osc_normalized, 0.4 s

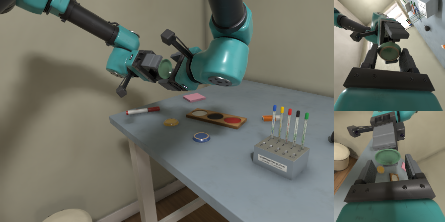R 691 -11 215, 19 96 -21, 71 2 71, 71. L 683 15 223, 1 -100 1, 71 0 -70, 54. Camera 223 -444 359, 66 65 -37, 68 -73 -8

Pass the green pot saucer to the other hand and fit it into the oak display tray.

[0.000, 0.000, 0.000, 0.000, 0.000, 0.000, -0.06, 0.000, 0.000, 0.000, 0.000, 0.000, 0.000, -0.04]
